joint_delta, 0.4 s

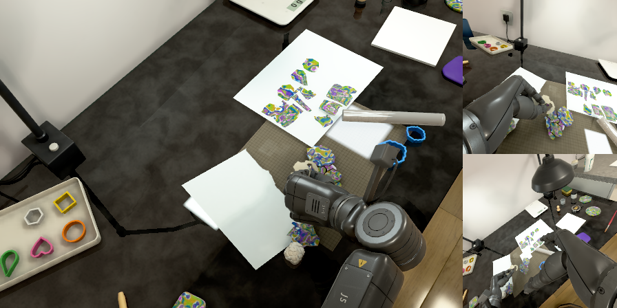R joints 77 43 -56 124 -123 81 -60, 480 -57 314, 16 76 -63, 88 -40 -25, 96, tips 15 -12 123, 21 106 124, 4 106 125, -13 107 122, -28 104 102. L joints 38 43 -57 115 -1 -77 132, 533 186 68, 57 -41 -71, -58 -81 0, 0, tips 15 -39 125, 17 -53 126, 6 -44 70, -10 -41 63, -21 -39 57. Torso joints 262. Camera 253 416 713, 51 -17 -85, -43 -90 -8

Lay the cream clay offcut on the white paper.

R499500500500499500500500 L485565535442521568528500t500495498i501506498m500500500r500500500l500500500
